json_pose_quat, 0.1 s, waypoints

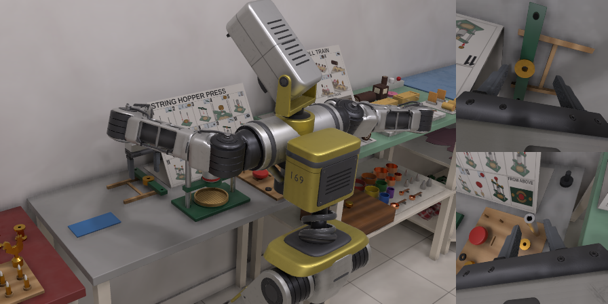R 395 -345 113, 64 37 -67, 50 -87 0, 42. L 539 177 59, 0 0 -100, 0 100 0, 83. Base. Camera -841 935 854, 71 -57 -42, -62 -79 3
{"right": {"position": [0.395, -0.345, 0.113], "rotation": [0.106, -0.883, -0.236, -0.392], "gripper": 0.042}, "left": {"position": [0.539, 0.177, 0.059], "rotation": [0.001, -0.001, -1.000, 0.000], "gripper": 0.083}, "base": [0.000, 0.000, 0.000]}

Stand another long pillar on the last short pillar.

{"right": {"position": [0.416, -0.332, 0.091], "rotation": [0.108, -0.883, -0.235, -0.392]}, "left": {"rotation": [0.000, 0.004, -1.000, -0.001]}}
